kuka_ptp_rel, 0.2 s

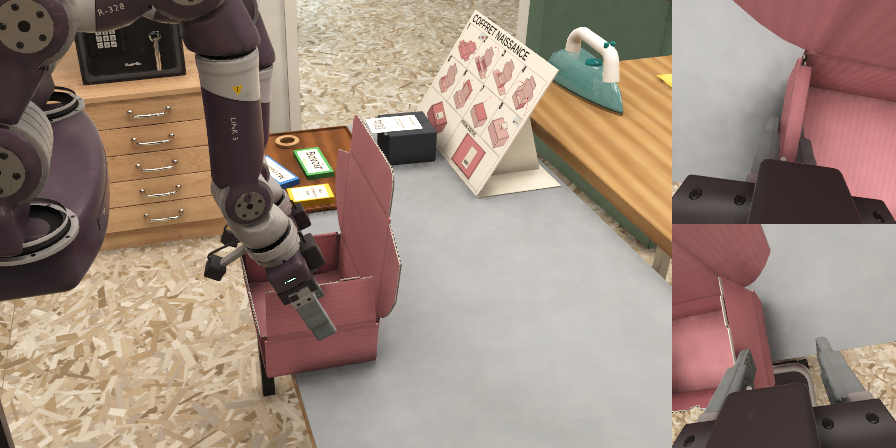R joints 0 22 45 112 -8 -23 9, 410 -179 954, 41 5 -91, -1 -100 -6, 68. L joints -11 62 24 99 10 -29 1, 455 127 823, 40 0 -92, -2 -100 -1, 13. Torso joints 827. Base. Camera 232 -1056 1632, 20 83 -52, 97 -24 -2

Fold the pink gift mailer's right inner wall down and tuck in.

R: PTP_REL {A1 -5.60, A2 2.70, A3 -2.16, A4 -4.78, A5 13.33, A6 4.32, A7 -8.34}
R: GRIP(67.7)
L: PTP_REL {A1 -0.01, A2 -0.04, A3 0.04, A4 0.06, A5 -0.01, A6 -0.08, A7 0.02}
L: GRIP(4.0)
